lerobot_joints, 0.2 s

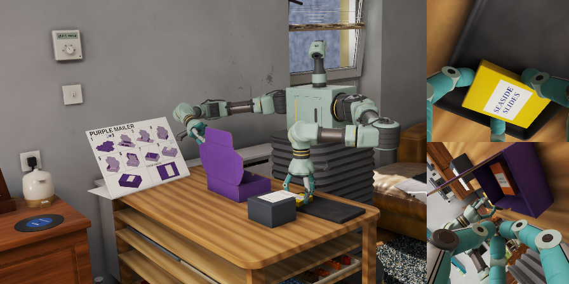R joints 80 55 -74 89 -65 76 -26, 530 -168 915, 3 87 -50, -87 -22 -44, 6, tips 0 -11 147, 9 5 146, -9 5 146. L joints 78 56 -80 113 -133 113 82, 449 293 766, 0 0 -100, 45 89 0, 59, tips 0 37 146, 32 -17 146, -34 -20 146. Torso joints 206. Base. Camera 1606 1417 1312, -56 -81 -20, -81 58 -6
{"right_j1.pos": 79.8, "right_j2.pos": 54.8, "right_j3.pos": -74.4, "right_j4.pos": 89.2, "right_j5.pos": -65.2, "right_j6.pos": 75.9, "right_j7.pos": -26.1, "right_grip.pos": 4, "right_thumb_x.pos": 0.0, "right_thumb_y.pos": -11.1, "right_thumb_z.pos": 146.8, "right_index_x.pos": 9.4, "right_index_y.pos": 5.2, "right_index_z.pos": 146.3, "right_middle_x.pos": -9.4, "right_middle_y.pos": 5.4, "right_middle_z.pos": 146.1, "left_j1.pos": 78.2, "left_j2.pos": 56.5, "left_j3.pos": -80.1, "left_j4.pos": 112.8, "left_j5.pos": -133.5, "left_j6.pos": 112.9, "left_j7.pos": 82.1, "left_grip.pos": 41, "left_thumb_x.pos": 0.0, "left_thumb_y.pos": 37.2, "left_thumb_z.pos": 146.3, "left_index_x.pos": 31.8, "left_index_y.pos": -17.2, "left_index_z.pos": 146.1, "left_middle_x.pos": -33.7, "left_middle_y.pos": -19.5, "left_middle_z.pos": 146.3, "t1.pos": 206.4, "forward.pos": 0.0, "left.pos": 0.0, "turn_left.pos": 0.0}

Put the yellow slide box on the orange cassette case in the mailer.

{"right_j1.pos": 79.8, "right_j2.pos": 54.8, "right_j3.pos": -74.4, "right_j4.pos": 89.2, "right_j5.pos": -65.2, "right_j6.pos": 76.0, "right_j7.pos": -26.1, "right_grip.pos": 4, "right_thumb_x.pos": 0.0, "right_thumb_y.pos": -11.1, "right_thumb_z.pos": 146.8, "right_index_x.pos": 9.8, "right_index_y.pos": 5.2, "right_index_z.pos": 146.5, "right_middle_x.pos": -9.3, "right_middle_y.pos": 5.4, "right_middle_z.pos": 146.2, "left_j1.pos": 78.2, "left_j2.pos": 55.9, "left_j3.pos": -80.1, "left_j4.pos": 113.0, "left_j5.pos": -133.7, "left_j6.pos": 113.1, "left_j7.pos": 82.8, "left_grip.pos": 31, "left_thumb_x.pos": 0.0, "left_thumb_y.pos": 25.4, "left_thumb_z.pos": 143.2, "left_index_x.pos": 16.9, "left_index_y.pos": -11.2, "left_index_z.pos": 141.2, "left_middle_x.pos": -17.3, "left_middle_y.pos": -9.8, "left_middle_z.pos": 141.3, "t1.pos": 206.4, "forward.pos": -0.2, "left.pos": -0.1, "turn_left.pos": 0.0}
